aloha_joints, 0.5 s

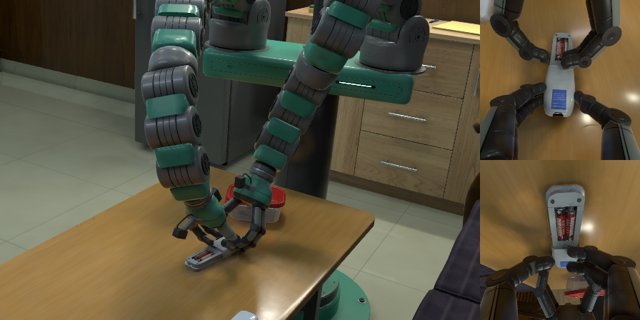R joints 15 31 -16 7 17 27 124, 616 -41 35, -46 19 -87, -38 -93 0, 16, tips 0 -17 129, 12 18 133, -12 16 131. L joints -39 22 30 31 -6 -17 51, 567 -32 23, 55 -21 -81, -37 -93 0, 40, tips 0 28 145, 12 -28 146, -12 -30 146. Camera 1714 325 688, -89 -27 -37, -32 95 6
[-0.681, 0.392, 0.516, 0.543, -0.112, -0.290, 0.889, 0.32, 0.000, 0.028, 0.145, 0.012, -0.028, 0.146, -0.012, -0.030, 0.146, 0.265, 0.544, -0.286, 0.126, 0.298, 0.477, 2.168, 0.13, 0.000, -0.017, 0.129, 0.012, 0.018, 0.133, -0.012, 0.016, 0.131]

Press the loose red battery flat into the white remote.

[-0.681, 0.393, 0.519, 0.542, -0.119, -0.288, 0.893, 0.20, 0.000, 0.016, 0.142, 0.012, -0.017, 0.144, -0.012, -0.019, 0.144, 0.283, 0.521, -0.291, 0.146, 0.331, 0.474, 2.136, 0.13, 0.000, -0.017, 0.129, 0.012, 0.016, 0.131, -0.012, 0.016, 0.131]
